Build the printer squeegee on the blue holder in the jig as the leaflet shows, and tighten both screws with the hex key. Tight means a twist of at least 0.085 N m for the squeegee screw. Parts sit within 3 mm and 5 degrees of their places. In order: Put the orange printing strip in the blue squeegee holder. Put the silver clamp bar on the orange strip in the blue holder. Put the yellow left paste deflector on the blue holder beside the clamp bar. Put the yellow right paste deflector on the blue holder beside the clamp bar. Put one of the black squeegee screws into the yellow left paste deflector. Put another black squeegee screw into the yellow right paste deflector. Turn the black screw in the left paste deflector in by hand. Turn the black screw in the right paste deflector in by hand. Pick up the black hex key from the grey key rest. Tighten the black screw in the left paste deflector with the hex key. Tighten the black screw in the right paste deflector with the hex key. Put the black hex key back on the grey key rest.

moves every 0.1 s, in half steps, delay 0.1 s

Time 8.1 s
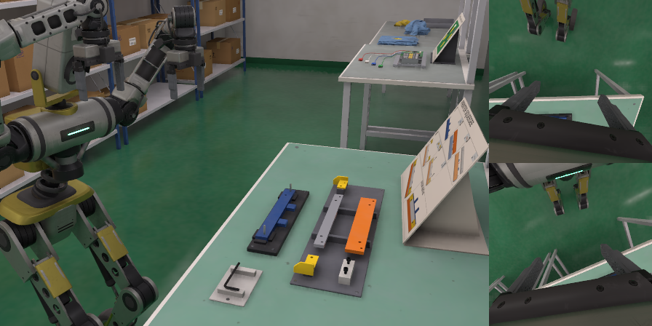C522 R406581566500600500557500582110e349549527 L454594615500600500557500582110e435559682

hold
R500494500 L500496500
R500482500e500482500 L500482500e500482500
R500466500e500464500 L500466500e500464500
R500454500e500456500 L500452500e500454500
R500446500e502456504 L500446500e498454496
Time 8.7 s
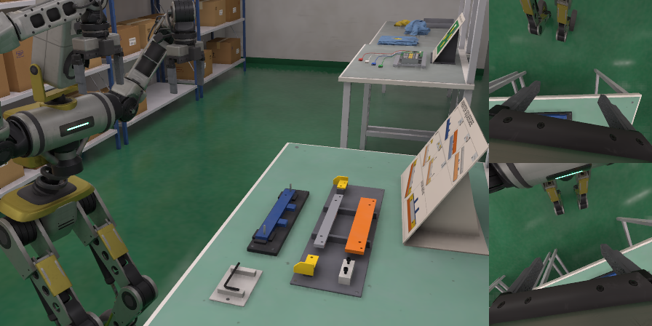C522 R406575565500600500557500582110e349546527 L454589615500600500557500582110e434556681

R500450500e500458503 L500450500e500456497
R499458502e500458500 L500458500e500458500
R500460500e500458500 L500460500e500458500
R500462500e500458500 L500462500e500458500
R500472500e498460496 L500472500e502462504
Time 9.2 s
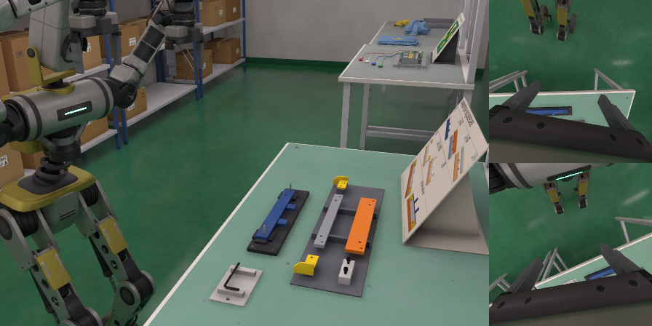C522 R406563565500600500557500582110e349534528 L454576615500600500557500582110e434544681

R500488500e499476494 L500488500e502478504
L500498500e502494501
hold
hold
hold
B501500501
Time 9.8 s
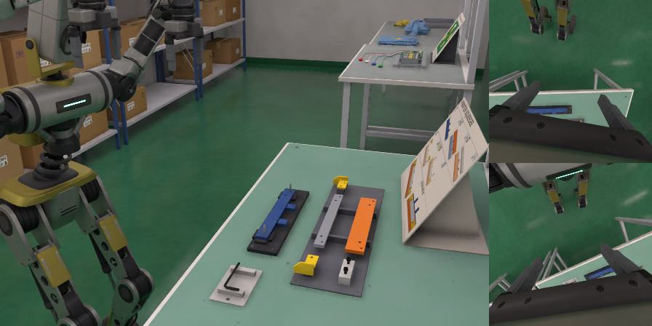C522 R406560566500600500557500582110e349529527 L454573615500600500557500582110e435539682

B509500509
B523500523
B538501538
L506502499 B550502549
R506500499 B556503556
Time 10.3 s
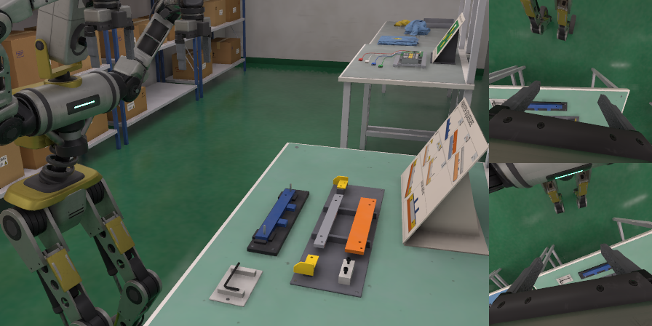C522 R418560564500600500550500587110e362529522 L463573617500600500550500587110e437539682

B556503556
R500500503 B550503551
B540502540
B525501526
L497498500 B511500511
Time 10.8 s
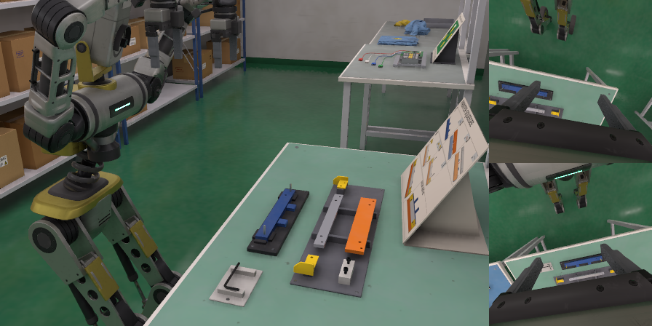C522 R450560564500600500533500594110e403529512 L484574624500600500533500594110e447539683

R494498498 L496498499 B509500502
B520500499
B536500500
B549500501
B557500502
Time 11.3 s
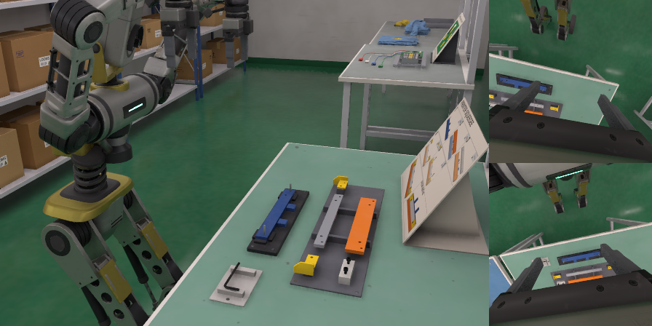C522 R461560560500600500532500595110e414529509 L494573622500600500532500595110e455539681

R500500500 B561500502
B560500502
B555500502
B546500502
B534500501
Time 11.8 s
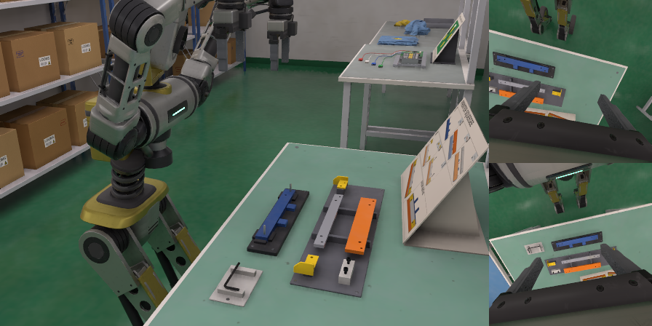C522 R491560551500600500532500595110e445529499 L524574612500600500532500595110e484539671

B519500500
hold
hold
hold
hold
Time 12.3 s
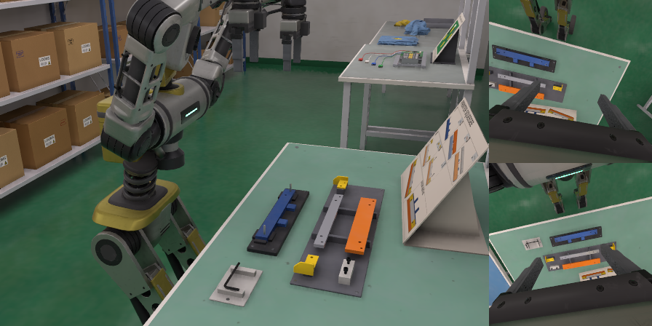C522 R497560549500600500531500595110e454529496 L530573610500600500532500595110e493539668

hold
hold
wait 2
L500500503500498500500
L503500510498494499500
L505500516498490499500
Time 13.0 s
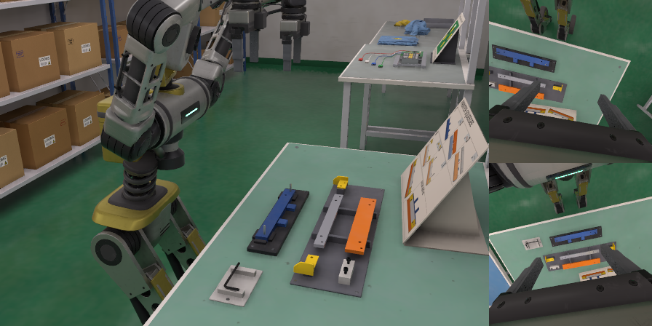C522 R497560549500600500531500595110e454529496 L530573610500600500531500595110e493539668

L508498523497486498500e485504514
L510498530498480496500e480504517
L510500537496476495500e478508523
L511502546495474496500e477512528
L512502551492470497500e474516531
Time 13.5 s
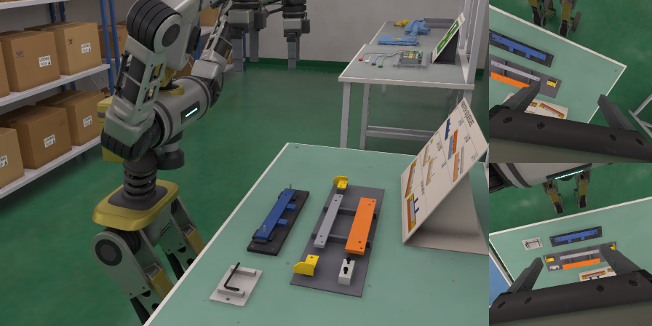C522 R497560549500600500531500595110e454529496 L532573617503600498516502599110e489541673

L512506557492466497500e472520534
L510510560491464498500e471524536
L508514563490462500500e470530537
L508520566487460500500e468536539
L506526565486458502500e471542538
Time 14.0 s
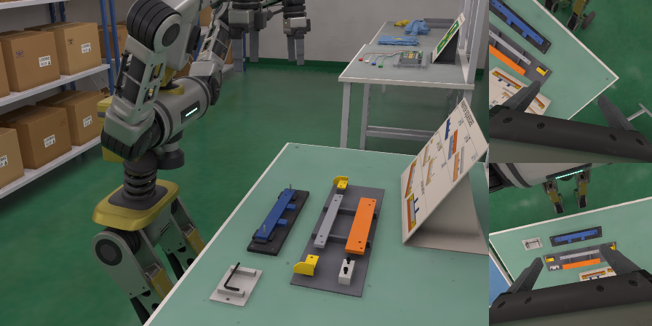C522 R497560549500600500531500595110e454529496 L535575632507599491485510598110e481547683

L506532562486458502500e474546538
L505540556484460505500e478550536
L506546549484462508500e484554535
L507554540483464510500e492558531
L509558532483466512500e497562528
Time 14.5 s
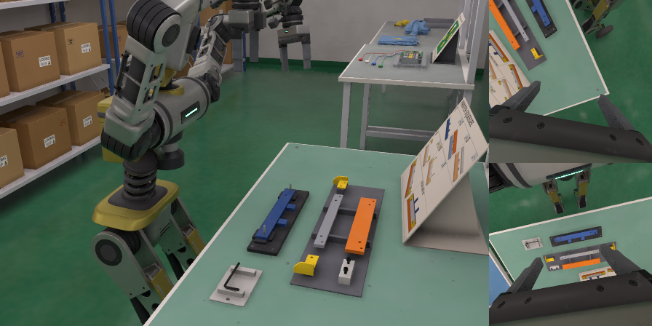C522 R497560549500600500531500595110e454529496 L537585648508597478449523583110e475560693

L509562522483468512500e502564524
L510564507485470514500e508562519
L512566494485474516500e519564514
L512566484487478518500e526562509
L515562474490482517500e532556504
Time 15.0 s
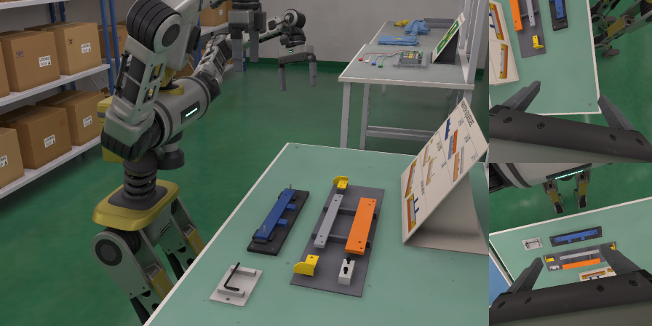C522 R497560549500600500531500595110e454529496 L540602652504594465425526560110e476578699

L513558462494486515500e538550499
L515554454496488515500e544542495
L514548448499490514500e550534490
L514542445502492514500
L509538444506494512500
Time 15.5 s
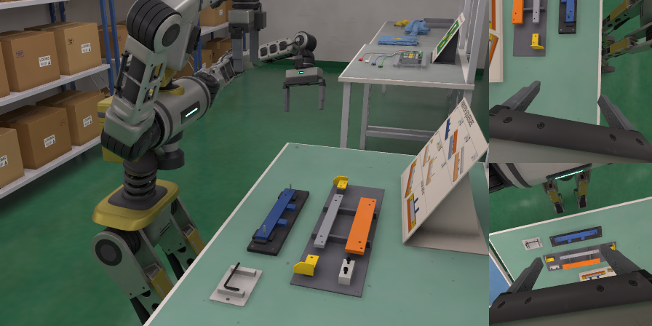C522 R497560549500600500531500595110e454529496 L543617642496592460414517548110e487590698

Re501500498 L509532444508494509500e550512480
L508526446510494507500e548502476
Re501500498 L508522446514494505500e549492474
L506522452516496505500e545488474
Re501500498 L505516464517496500500e538482476
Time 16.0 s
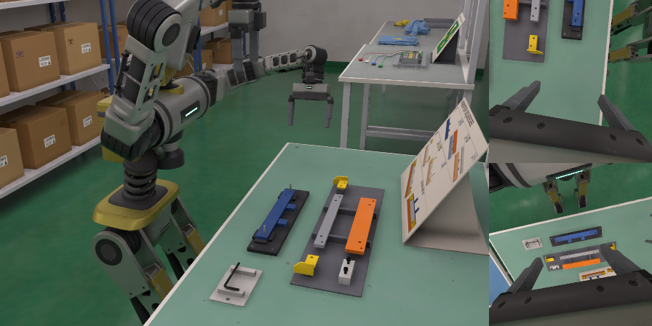C522 R497560549500600500531500595110e454529496 L546625627490594467410505544110e500593692

L504514468517496498500e532480477
L505510474517496498500e530478477
L506508479517494498500e527474478
L506506485516494495500e524474478
L506504489516494495500e518474483
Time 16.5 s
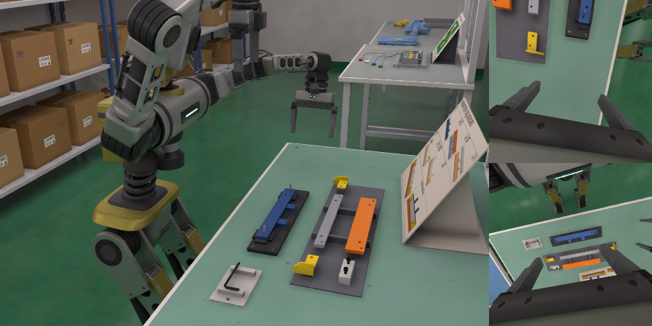C522 R497560549500600500531500595110e454529496 L547628619492598483409499541110e509587686

L505502494515494494500e515476484
L505500496512494494500e510478487
L506500499511496496500
L506500499511496496500e506478489
L504500501508496496500
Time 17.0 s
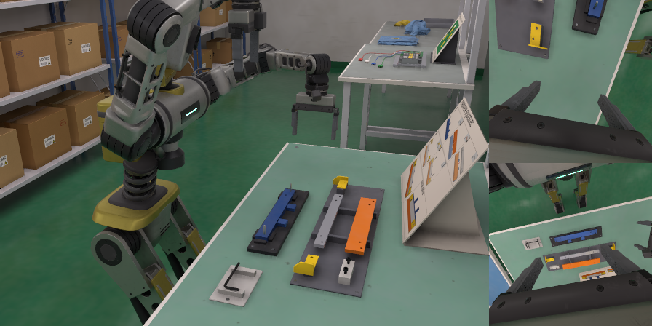C522 R497560549500600500531500595110e454529496 L548629617497600495407499536110e513581682

L502498501505496496500
hold
L501500498501500498500
hold
L500500500
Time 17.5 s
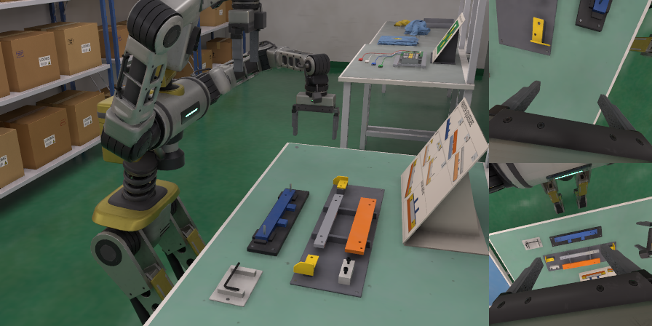C522 R497560549500600500531500595110e454529496 L549629617500600500406500533110e514579680

hold
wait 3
R503500500
R510502500501496496500
R519506502502492491500
R526508502503488490500
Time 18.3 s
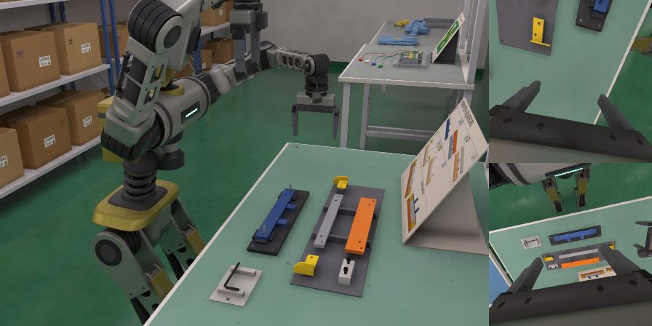C522 R499561549502600500530499596110e454529496 L549629617500600500406500534110e514579680

R536510502504486485500
R544512501504482481500e506504489
R553512502504476475500
R560510503502472471500
R568510506502468467500
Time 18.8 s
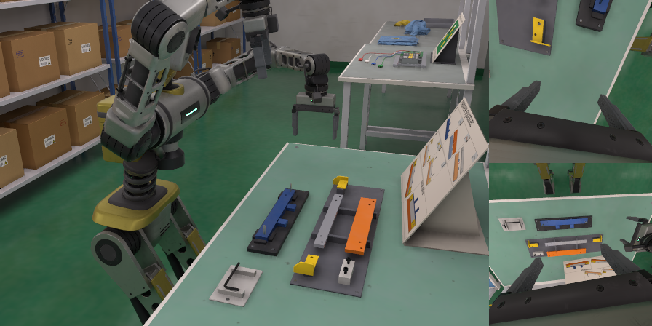C522 R510563549519598505512493599110e456531493 L549629617500600500406500533110e514579680

R575506506500462463500
R580500507497458458500
R583494510493456452500
R585488514490452447500
R582480517486448442500
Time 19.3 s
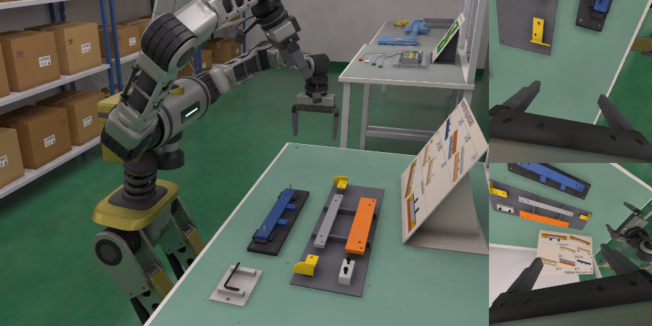C522 R531564551551585515472499596110e461536488 L549629618500600500406500533110e514579680

R577472520482444437500
R569462524477442430500
R560454530471442426500
R544448535467442420500
R527444540464442415500
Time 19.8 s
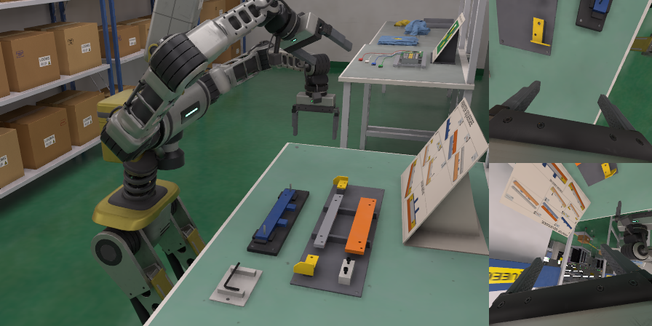C522 R550554558580549536442547566110e466544481 L549629617500600500406500533110e514579680

R507440540458442409500e517546468
R486442545455446404500e517550468
R466446545456450399500e513550470
R446454545458452399500e510546473
R434462541463456402500e510542477
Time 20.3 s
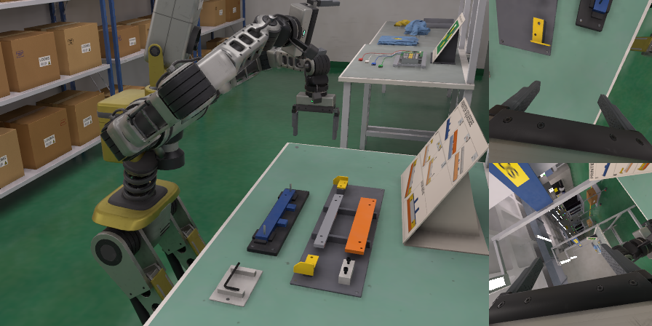C522 R547540569574499568490599512110e470556473 L549629618500600500406500534110e514579680

R428474539470460410500e511538486
R430490537476462422500e513532492
R432506537478460433500e514524498
R437526530475460444500e516520502
R444552525469462452500e515518504
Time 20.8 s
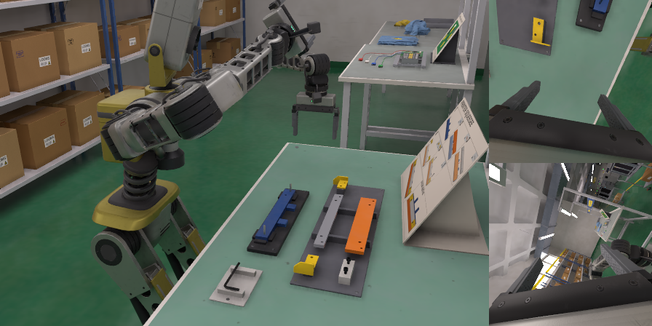C522 R529536580533479592560580497110e473565470 L549629617500600500406500533110e514579680

R448572519462462457500e515514506
R456590512456464462500e515516506
R467604500452468467500e514516505
R477614488448472469500e514516505
R489622474446474472500e512514504
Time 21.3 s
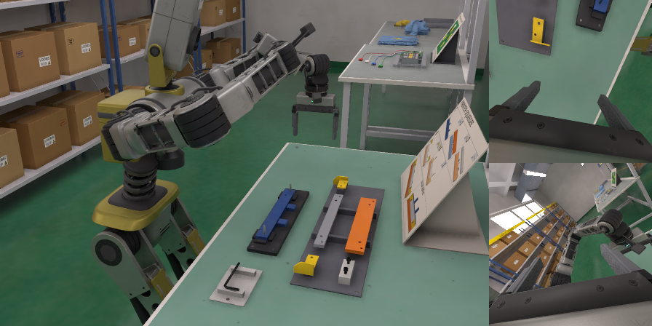C522 R517559582499511599585552495110e476569471 L549629617500600500406500533110e514579680

R498624463442478477500e512516504
R507624450442484481500e511514506
R516618442442488484500e509512504
R523610432441490486500e509512504
R526598425442494487500e509512504
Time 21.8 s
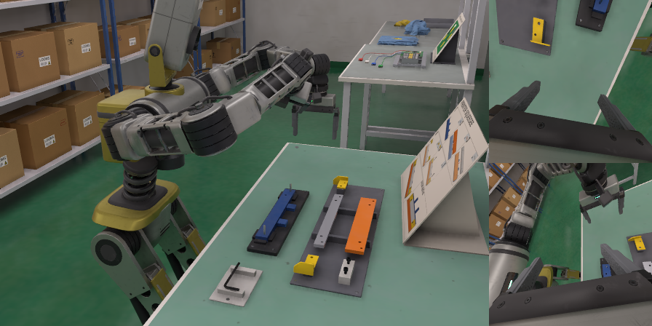C522 R519591570490560579594531488110e479574472 L549629617500600500406500534110e514579680

R527588420446496489500e510508507
R528576419449500492500e508508506
R528564419450502493500e508508506
R526552422454504495500e508508506
R524542425456506495500e508508506
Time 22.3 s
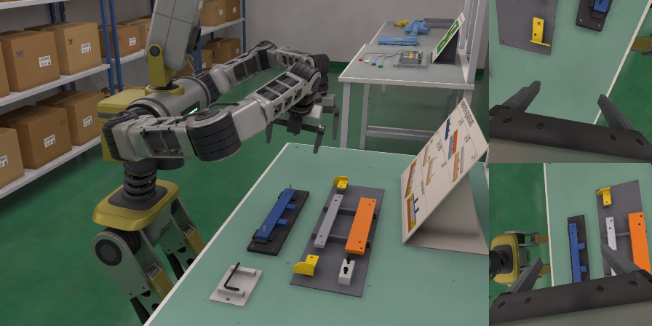C522 R526613548495591542596515479110e482577473 L549629617500600500406500533110e514579680

R522534431461506496500e506508505
R518526439465506496500e506508505
R516520445470506497500e505506504
R513512452474506498500e503504502
R509508462481506498500e503504502
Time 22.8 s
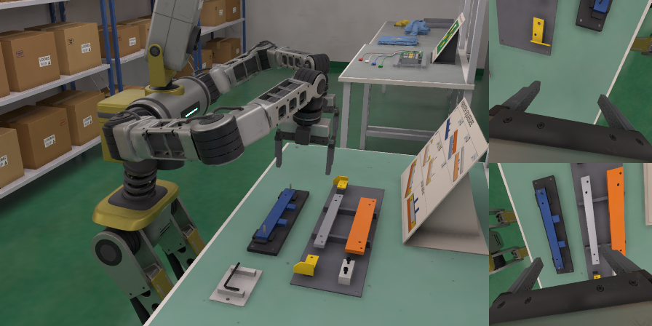C522 R531620531499599511595504470110e483579474 L549629617500600500406500533110e514579680

R506506472486504499500e502502501
R506504479488502499500e502502501
R503502490493502500500
R501502496
hold
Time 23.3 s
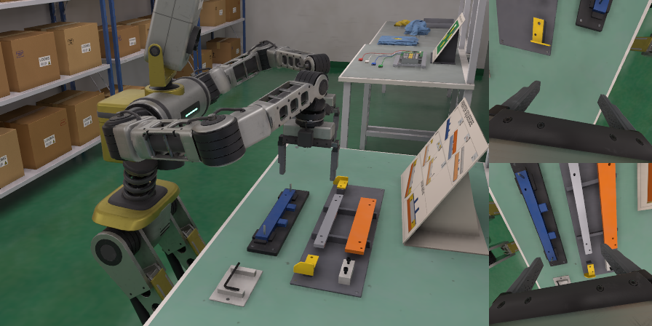C522 R532621525500600500594500466110e484580474 L549629617500600500406500534110e514579680

hold
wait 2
R513504502500500500495
R532512504500500500482
R555522506
R573530510500500500481
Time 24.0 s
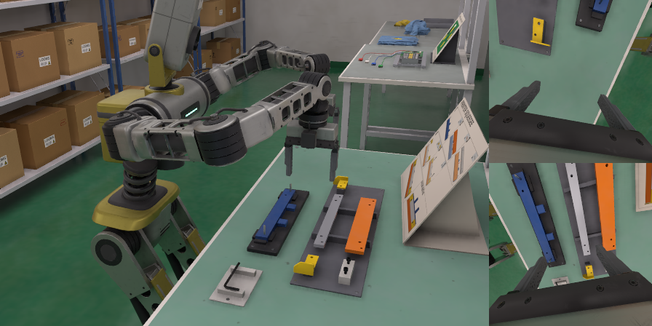C522 R535623526500600500594500466092e485581476 L549629617500600500406500534110e514579680

R584538511
R590544510500500497491
R583546510
R571546508
R557550508
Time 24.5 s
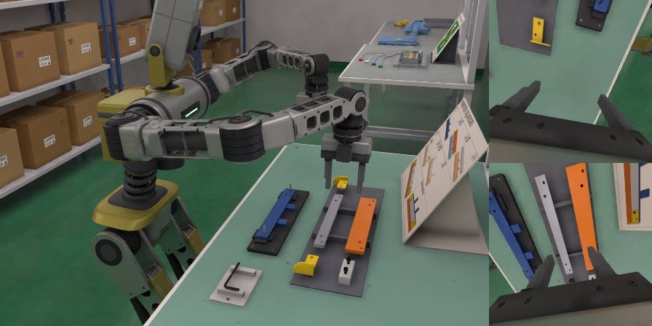C522 R557633528500600500594500466064e496585491 L549629617500600500406500533110e514579680

R545554506
R530548503
R514536501
R504520501
R502506501500498500500
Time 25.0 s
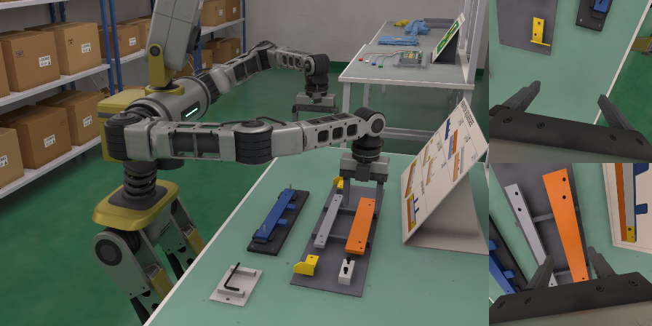C522 R567645529500600500594500466064e500592502 L549629617500600500406500534110e514579680

R500500500
R500498500500500500500
hold
hold
hold
R503512500
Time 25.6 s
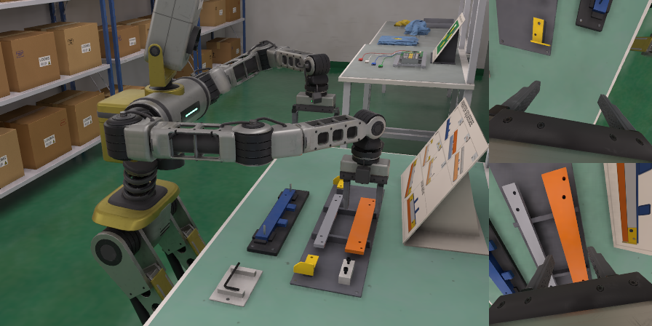C522 R567646529500600500594500467064e500592502 L549629617500600500406500533110e514579680

R506524499
R506534499500502500500
R504536498
R503534500
R502526501
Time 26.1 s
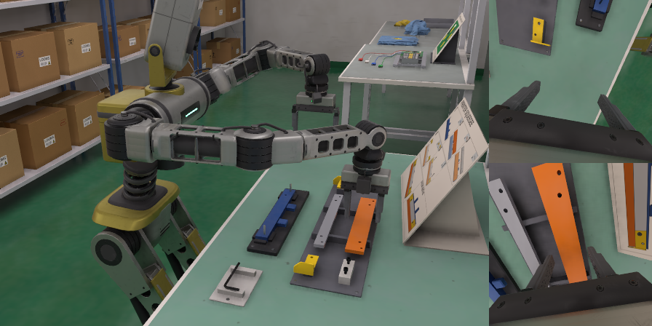C522 R568653529500600500594500466064e501595503 L549629617500600500406500533110e514579680

R500514500
hold
hold
R500500500500500500460
R500500500500500500460
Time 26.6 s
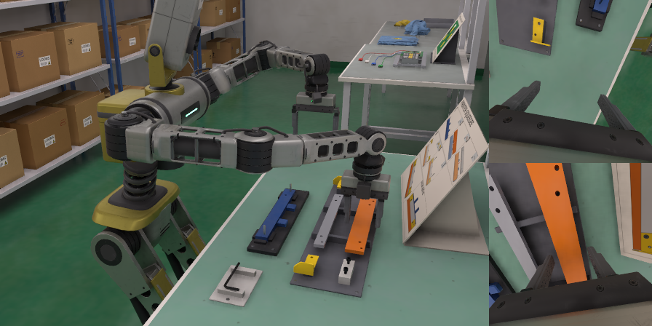C522 R568656529500600500594500466062e501597504 L549629617500600500406500533110e514579680

R500500500500500500460
R500500500500500500490
R500500500500500500490
R500500500500500500490
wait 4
R499484502
R496466502
R480448507
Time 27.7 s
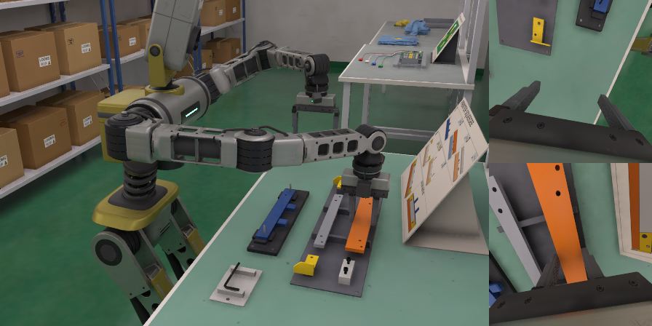C522 R568654529500600500594500466041e501597504 L549629617500600500406500533110e514579680

R459442514
R436452522
R417470528
R403486532
R396494535
